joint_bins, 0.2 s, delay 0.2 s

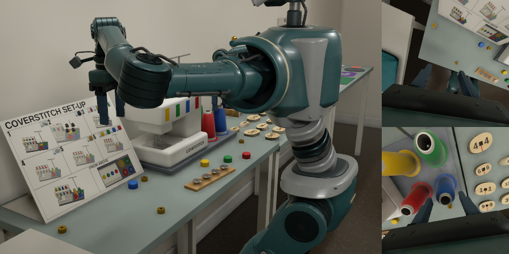R joints 88 67 -99 86 -90 79 -156, 474 -434 138, 1 -1 -100, -9 -100 1, 63. L joints 119 79 -102 118 -77 102 -131, 356 357 304, -1 -1 -100, 16 -99 1, 64. Torso joints 377. Base. Camera -363 1148 599, 50 -81 -30, -85 -53 0

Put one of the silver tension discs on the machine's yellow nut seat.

144 128 121 154 134 134 151 135 130 127 129 127 130 130 128 148 124 128 128 128
